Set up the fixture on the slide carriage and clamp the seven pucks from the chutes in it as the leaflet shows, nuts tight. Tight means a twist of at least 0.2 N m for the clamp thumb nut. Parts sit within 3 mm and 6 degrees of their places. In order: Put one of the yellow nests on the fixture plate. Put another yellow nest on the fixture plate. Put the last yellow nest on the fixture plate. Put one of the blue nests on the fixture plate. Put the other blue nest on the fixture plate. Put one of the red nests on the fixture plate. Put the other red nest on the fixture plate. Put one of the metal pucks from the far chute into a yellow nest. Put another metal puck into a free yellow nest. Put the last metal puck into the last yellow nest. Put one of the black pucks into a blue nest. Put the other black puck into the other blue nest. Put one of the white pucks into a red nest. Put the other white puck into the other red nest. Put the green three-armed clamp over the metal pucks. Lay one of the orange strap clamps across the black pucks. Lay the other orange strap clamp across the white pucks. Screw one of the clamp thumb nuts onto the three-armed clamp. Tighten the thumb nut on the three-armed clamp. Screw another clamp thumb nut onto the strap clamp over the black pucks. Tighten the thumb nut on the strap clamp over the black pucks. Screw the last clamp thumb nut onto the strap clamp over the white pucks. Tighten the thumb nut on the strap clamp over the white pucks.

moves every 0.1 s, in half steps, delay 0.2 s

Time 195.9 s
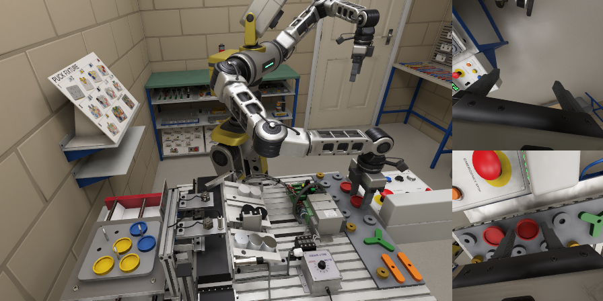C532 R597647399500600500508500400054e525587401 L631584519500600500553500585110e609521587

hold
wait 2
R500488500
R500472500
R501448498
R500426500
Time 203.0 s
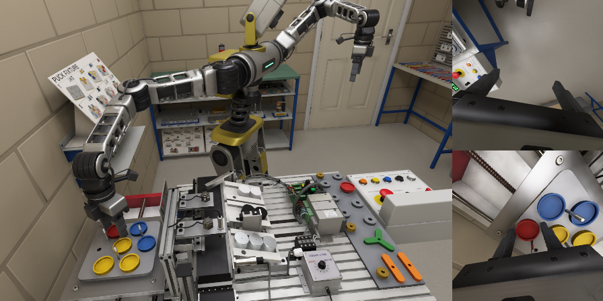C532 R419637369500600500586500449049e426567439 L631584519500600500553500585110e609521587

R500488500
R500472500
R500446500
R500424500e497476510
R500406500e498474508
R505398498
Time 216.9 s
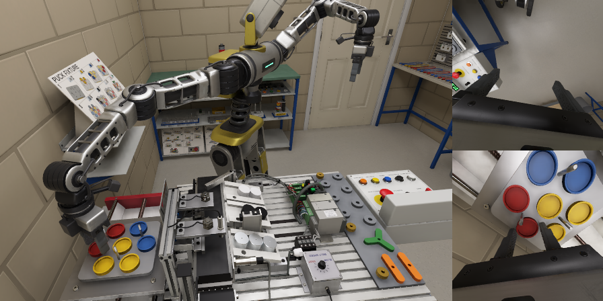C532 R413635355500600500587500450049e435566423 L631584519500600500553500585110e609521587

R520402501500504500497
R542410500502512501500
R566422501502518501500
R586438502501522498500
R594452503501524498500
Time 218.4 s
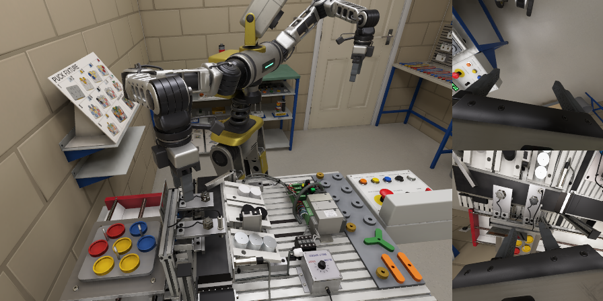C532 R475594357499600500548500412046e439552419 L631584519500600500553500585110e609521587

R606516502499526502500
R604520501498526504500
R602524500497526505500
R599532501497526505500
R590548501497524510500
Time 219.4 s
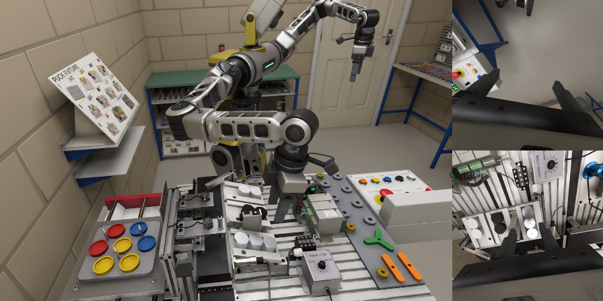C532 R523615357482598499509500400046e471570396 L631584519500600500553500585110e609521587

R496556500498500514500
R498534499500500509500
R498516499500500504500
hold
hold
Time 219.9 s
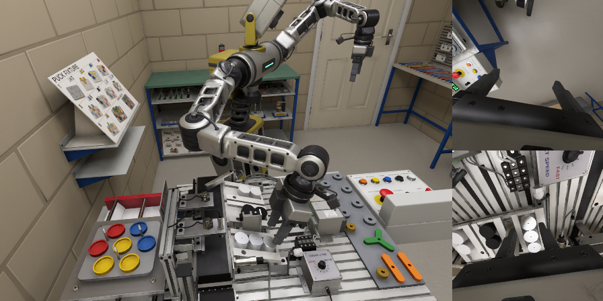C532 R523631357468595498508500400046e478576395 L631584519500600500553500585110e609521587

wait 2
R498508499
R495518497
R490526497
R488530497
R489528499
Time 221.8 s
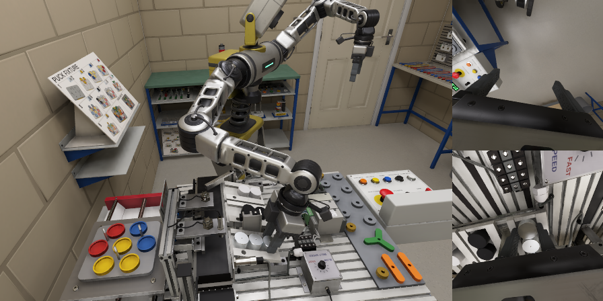C532 R520639357468595498508500400037e476578395 L631584519500600500553500585110e609521587

R515446501500500496500
R519424502502500492500
R515404501502500483500
R507396499502500477500
R488396501502496472500
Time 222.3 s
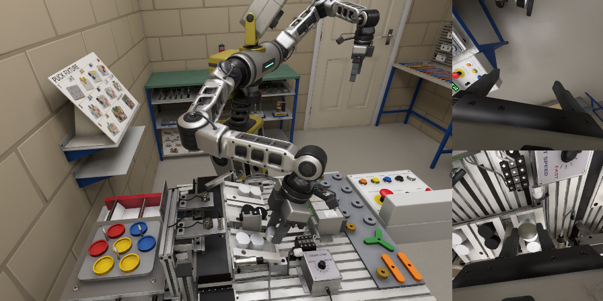C532 R523628357471596498508500400037e477575395 L631584519500600500553500585110e609521587

R470404501503490475500
R440424500502484481500
R413446500504478487500
R398462500503474490500
R396470499501472494500e426462551
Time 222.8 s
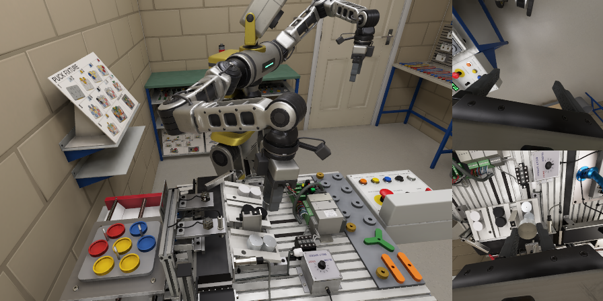C532 R520604357492600499514500401037e464565399 L631584519500600500553500585110e609521587

R394476500502472496500
R392482499502472496500
R389490500501472498500
R389496500500472500500
R389498500502472501500
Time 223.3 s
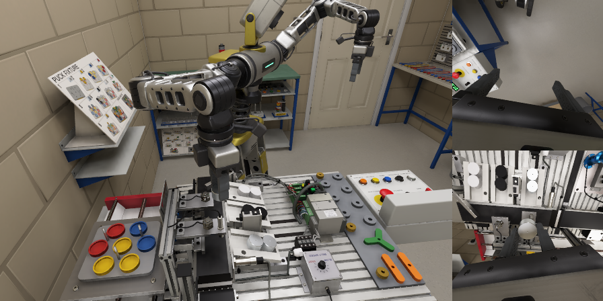C532 R489594357500600500540500408037e445555413 L631584519500600500553500585110e609521587

R390500498502472501500e473494538
R389504500500472500500e475502533
R391508501499472502500
R391514501499472502500
R394524500499472502500
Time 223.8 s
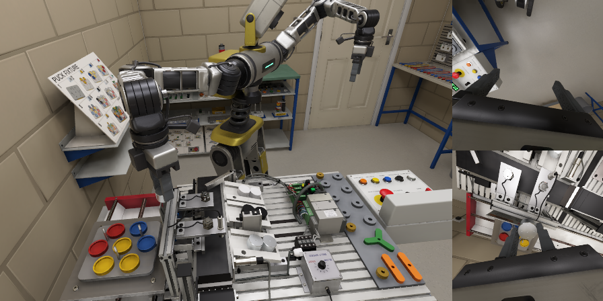C532 R461594357501600500561500421037e436551424 L631585519500600500553500585110e609521587

R401540499500474500500
R416558499500478500500
R447582499499486502500
R479600498499494502500e495536502
R496598498
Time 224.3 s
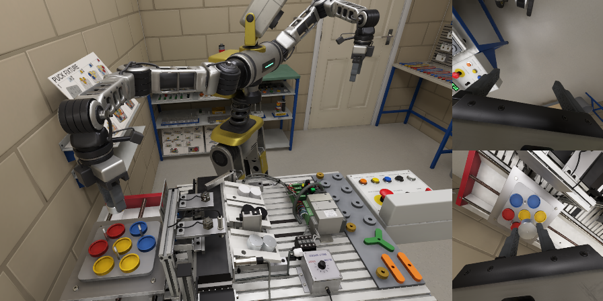C532 R432602357501600500579499438037e432553429 L631584519500600500553500585110e609521587

R501586498
R500562500
R502536501
R502516501
hold
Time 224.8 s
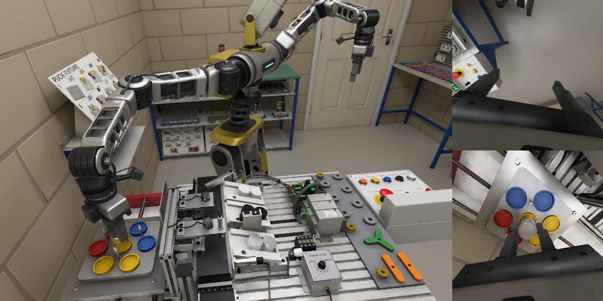C532 R427628356500600500581500442037e432561427 L631584519500600500553500585110e609521587

hold
hold
hold
R498506499
R496512498
R499516497
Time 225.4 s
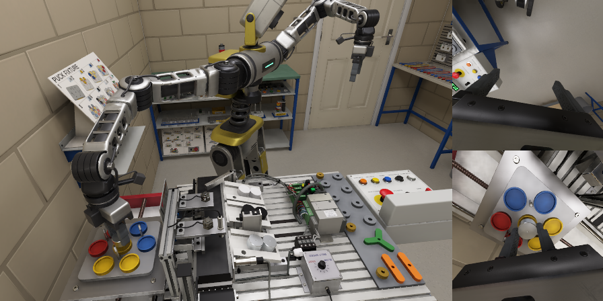C532 R428630357500600500581500442037e432561427 L631584519500600500553500585110e609521587

R498516499
R500514500
R500510500
R500506500
hold
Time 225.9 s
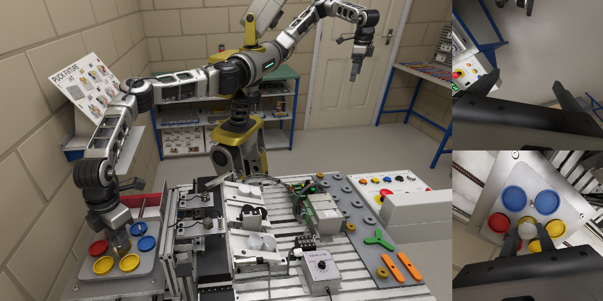C532 R427634356500600500581500442037e433562426 L631584519500600500553500585110e609521587

hold
R500502500500498500510
R500502500500498500507
hold
hold
hold
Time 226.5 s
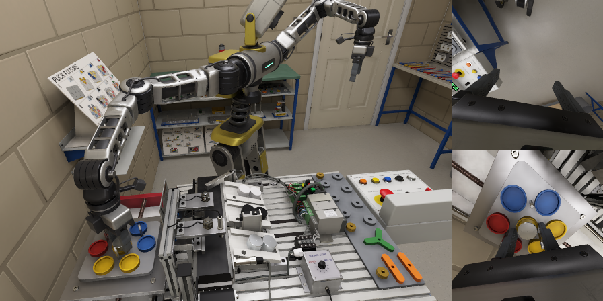C532 R427634356500600500582500442044e433563426 L631584519500600500553500585110e609521587

hold
R500488500
R500472500
R500448500e496488509
R499426502e495482511
R500406500e497478505
R504396500502502501500
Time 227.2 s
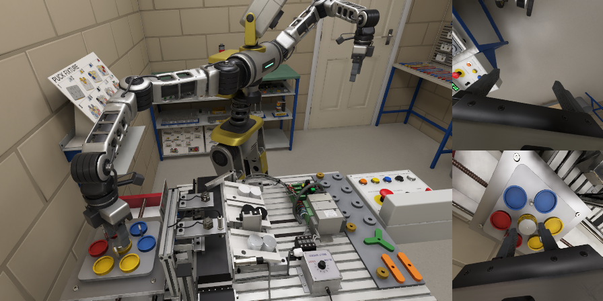C532 R427630356500600500582500442044e432561427 L631584519500600500553500585110e609521587

R518400500502506501500
R539410501500510500503
R571432501500518500500
R593456501500524500500
R606474500501528498500
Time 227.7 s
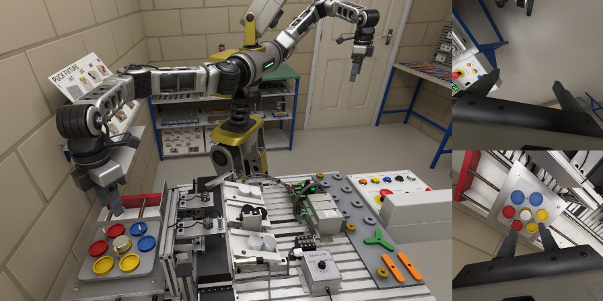C532 R431602356500600500579500439044e433553428 L631584519500600500553500585110e610521587

R608482501501528498500e514504476
R608490501500526500500
R608496501500526500500
R610498502501528498500
R610500502501528498500
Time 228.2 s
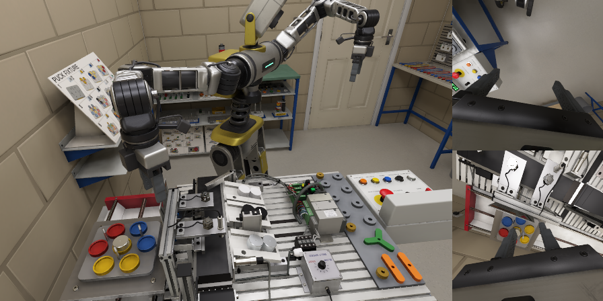C532 R459594357500600500562500422047e436551424 L631584519500600500553500585110e609521587

R608506501500528500500
R606510500499528502500
R606514500499528502500
R606518500498526504500
R604524501497526505500
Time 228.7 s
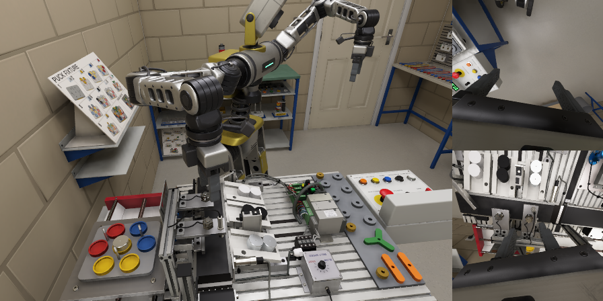C532 R489595357499600500540500408047e445554412 L631584519500600500553500585110e609521587

R601532502497528505500
R593546501498526508500
R580560501498522514500
R551580500497514521500
R522596500498508523500
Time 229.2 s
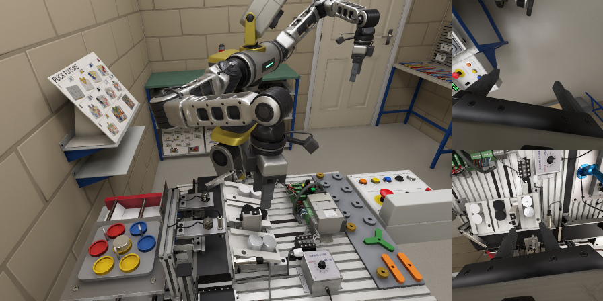C532 R514601357494600499518500402047e464565399 L631584519500600500553500585110e609521587

R503596499498504523500e530524492
R496584500498500521500
R496558500498498514500
R497536501498498508500
R498514499500500504500
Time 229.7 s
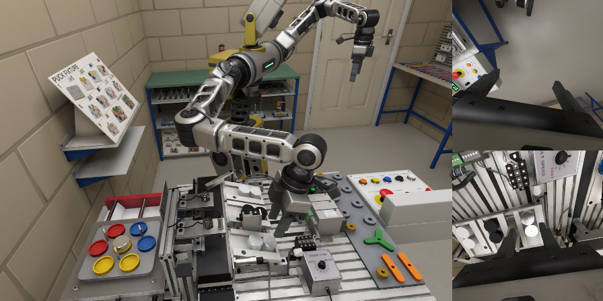C532 R523626357472596498508500400047e476574395 L631584519500600500553500585110e609521587

R500504500
hold
hold
hold
R496508500
R494518499
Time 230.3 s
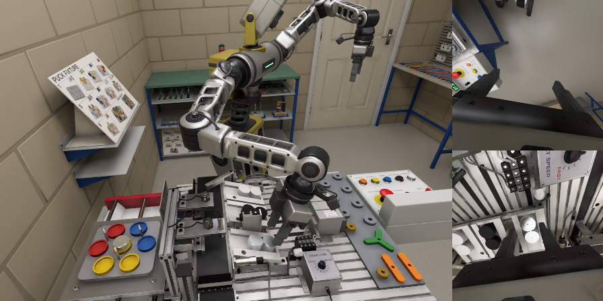C532 R523631357468595498508500400047e478576395 L631584519500600500553500585110e609521587

R492526498
R489530499
R489528499
R494520499
R498510499
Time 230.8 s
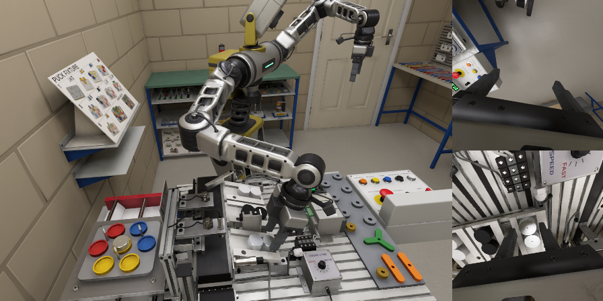C532 R521636357468595498508500400047e477577395 L631584519500600500553500585110e609521587

hold
R500500500
R500500500500500500482
hold
hold
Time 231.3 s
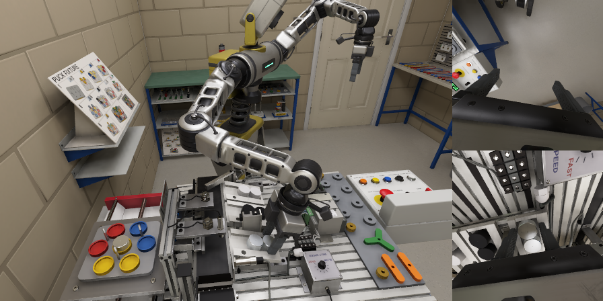C532 R520639357468595498508500400047e476577395 L631584519500600500553500585110e609521587

hold
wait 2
R504488502
R508474502
R513452500499500497500
R517432502500500496500
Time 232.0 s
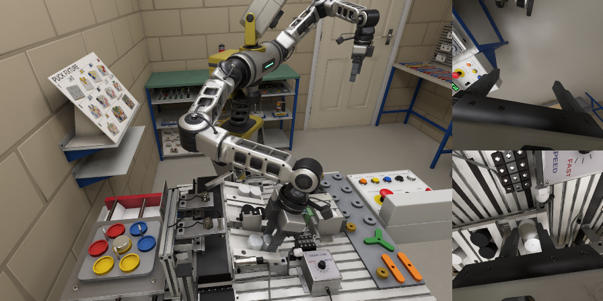C532 R521638357468595498508500400037e477577395 L631584519500600500553500585110e609521587

R515412501501500485500
R509400500502500477500
R496398498501502474500
R483404498501504474500
R454422493503506479500
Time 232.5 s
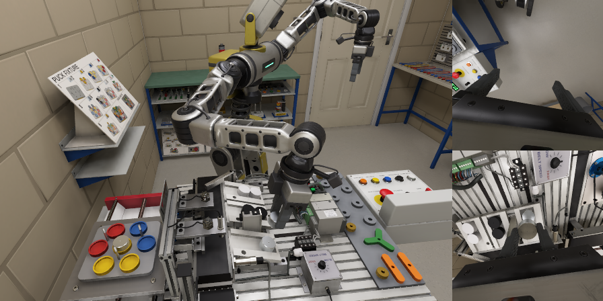C532 R524616357481598498508500400037e474572395 L631584519500600500553500585110e609521587

R426442488502508486500
R409458485501510489500
R402470486499512493500
R399478484500512496500
R397484483500512496500
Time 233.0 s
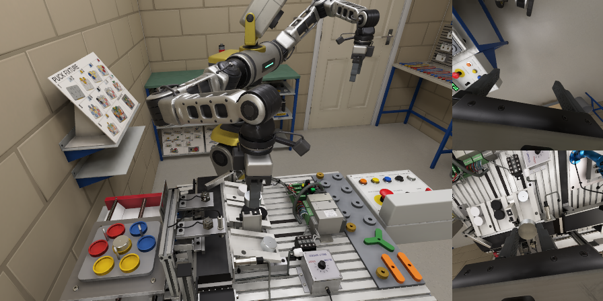C532 R507598355497600500501500400037e459562401 L631584519500600500553500585110e609521587

R396490485499512497500
R396494485500512500500e462484537
R397498483500512500500
R397502483500512500500
R396506485500512500500
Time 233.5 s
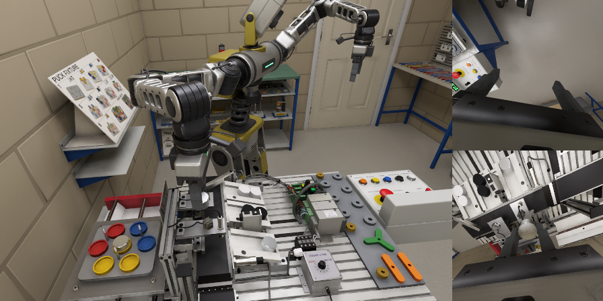C532 R478595351500600500489500401037e445554412 L631584519500600500553500585110e609521587

R396506485500512500500
R396510485499510502500
R399520484499510502500
R411542486499510502500
R428564488499508502500
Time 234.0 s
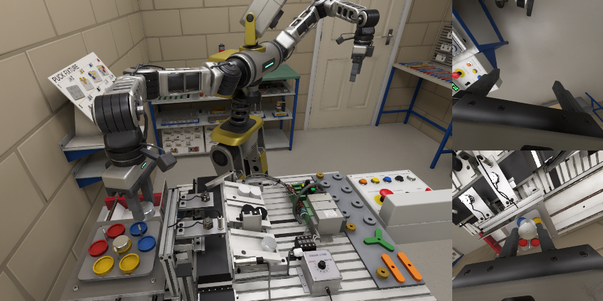C532 R450597346500600500479500402037e441552417 L631584519500600500553500585110e609521587

R455584492
R479596497500502500500e500528496
R494594499e502530492
R500580500
R500556500
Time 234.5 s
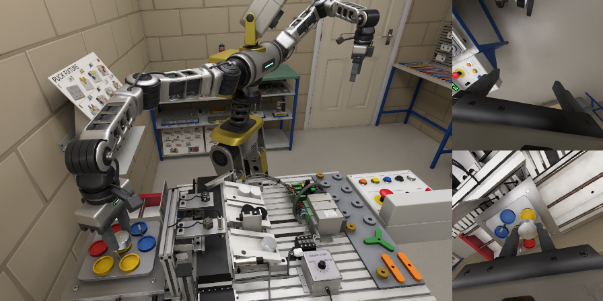C532 R436618344500600500474500404037e441556416 L631585519500600500553500585110e609521587

R500532500
R500514500
hold
hold
hold
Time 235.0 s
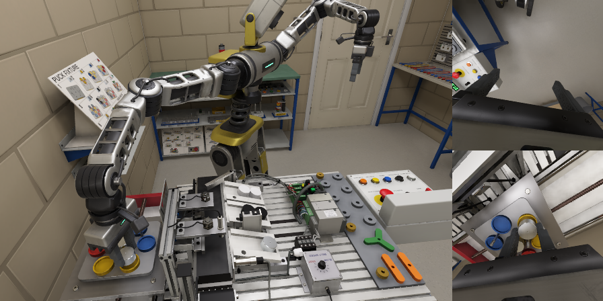C532 R436630344500600500474500404037e442560414 L631584519500600500553500585110e609521587

hold
R502506501
R501512503
R502516501
R500516500
R500514500
R500510500
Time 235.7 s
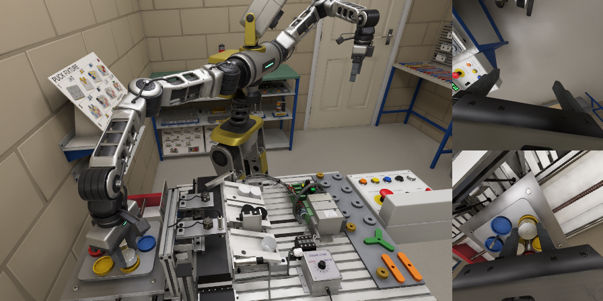C532 R436632344500600500474500404037e442560414 L631584519500600500553500585110e609521587

R500506500
hold
hold
R500502500500500500510
R500502500500500500507
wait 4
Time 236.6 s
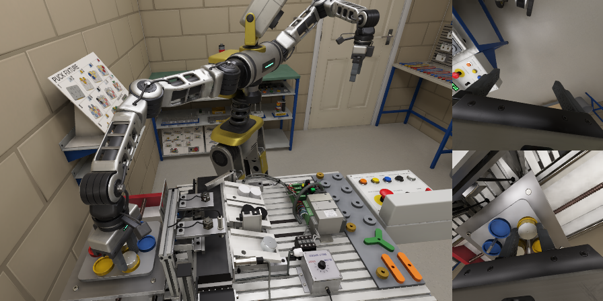C532 R436634344500600500474500404037e443561414 L631584519500600500553500585110e609521587

hold
R500500500
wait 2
R500488500
R500470500
R500446500
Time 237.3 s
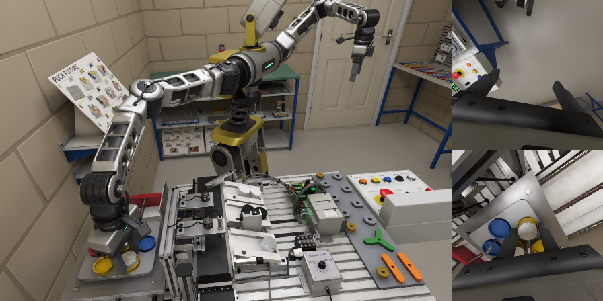C532 R436634344500600500474500404044e443561414 L631584519500600500553500585110e609521587

R500422500
R502404501
R508396502e496480509
R527400504500498500500e497484507
R549410508500494500503
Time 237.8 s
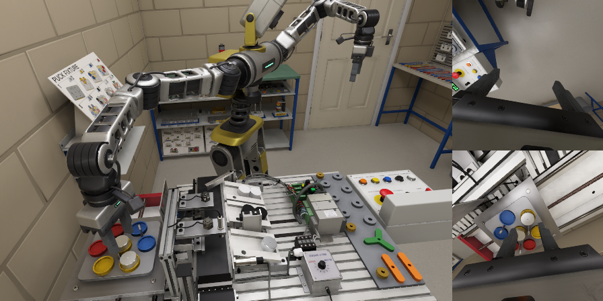C532 R436614344500600500474500404044e441556416 L631584519500600500553500585110e609521587

R576436512500492500500
R598462514502490501500
R608482515503488499500
R610492516501488498500
R609494517501488498500
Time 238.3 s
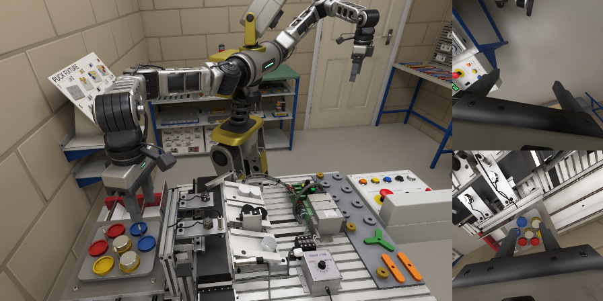C532 R455596347499600500480500402047e441552417 L631584519500600500553500585110e609521587

R609496517500488500500e521516475
R610500516500488500500e530522466
R610502516502488501500
R608508516501488503500
R606516516501486503500
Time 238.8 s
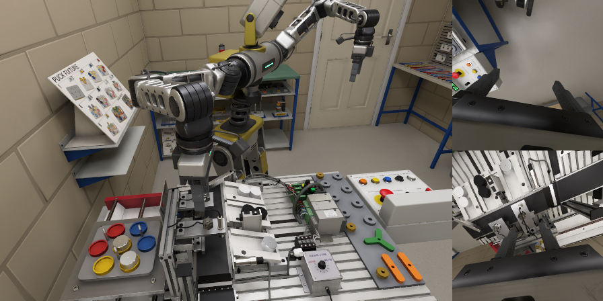C532 R485595352499600500492500400047e446555412 L631584519500600500553500585110e609521587

R606522516500486504500
R604530515499488506500
R595542515500490509500
R582558513500490513500
R554580508499492520500
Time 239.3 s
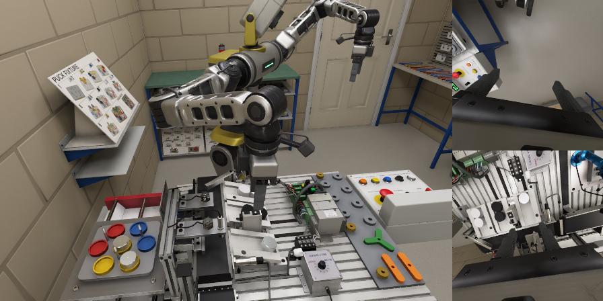C532 R514601356494600500504500400047e461563400 L631584519500600500553500585110e609521587

R523598502498496523500
R502598501498500523500
R496584500498500521500
R496560500498500517500
R497538501497500510500
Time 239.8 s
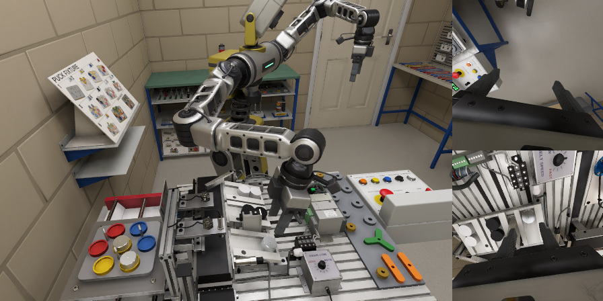C532 R524622358477597498508500400047e475574395 L631584519500600500553500585110e609521587

R500516500
R500504500
R500500500500500500500
hold
hold
R497508496
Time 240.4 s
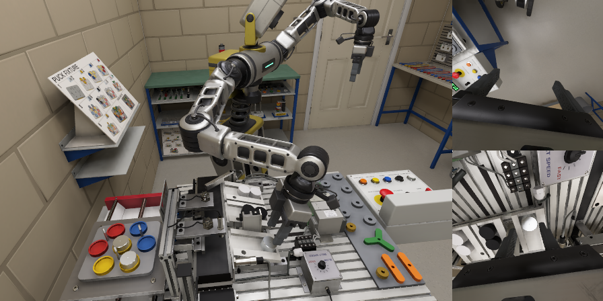C532 R523631358468595497508500400047e478577395 L631584519500600500553500585110e609521587

R494518495
R489526495
R489530495
R490526497
R494520499
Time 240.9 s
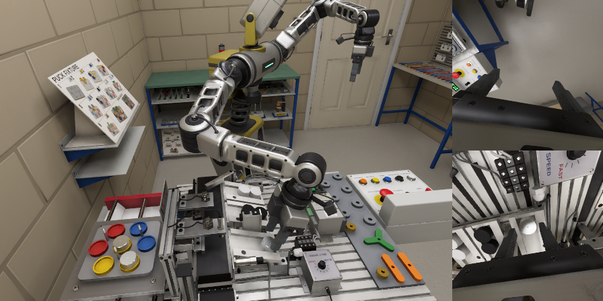C532 R522635357468595497508500400047e477578395 L631584519500600500553500585110e609521587

R496510500
hold
hold
R500500500500500500481
hold
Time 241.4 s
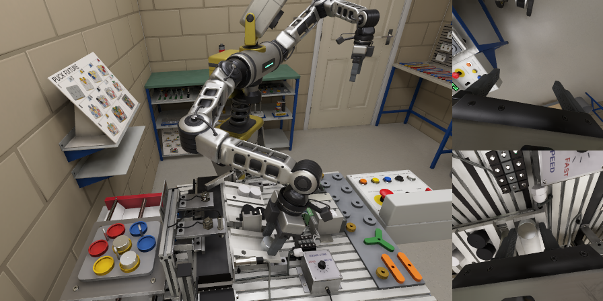C532 R520639356468595497508500400047e477578395 L631584519500600500553500585110e609521587

hold
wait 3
R504490500
R509476500
R515452501501500498500
R519430502501500494500
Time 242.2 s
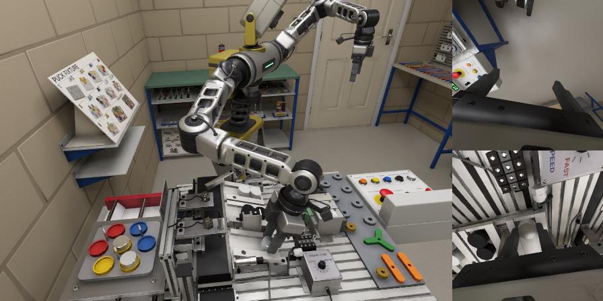C532 R520638356468595497508500400037e477578395 L631584519500600500553500585110e609521587

R515410501501500485500
R509400500502500477500
R496398500503500475500
R481404498503498475500
R454422493502498479500
